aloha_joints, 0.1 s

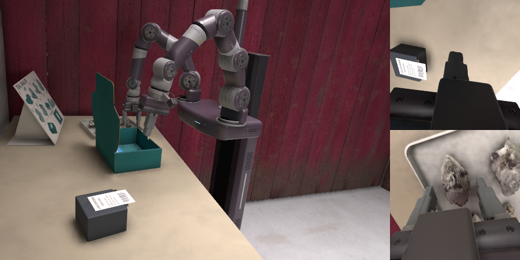R joints 33 25 27 118 0 9 -121, 307 -348 46, 0 0 -100, 100 -2 0, 66. L joints 9 15 13 107 5 33 -104, 465 246 210, 21 -1 -98, -98 1 -21, 0. Torso joints 676. Base. Camera 859 1165 551, -51 -80 -30, -86 50 11
[0.165, 0.266, 0.219, 1.873, 0.084, 0.577, -1.815, 0.00, 0.571, 0.444, 0.474, 2.065, -0.008, 0.156, -2.110, 0.70, 0.676, 0.000, 0.000, 0.000]

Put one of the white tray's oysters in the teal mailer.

[0.164, 0.264, 0.220, 1.877, 0.084, 0.573, -1.815, 0.00, 0.572, 0.502, 0.505, 2.033, -0.037, 0.094, -2.086, 0.70, 0.676, 0.000, 0.000, 0.000]
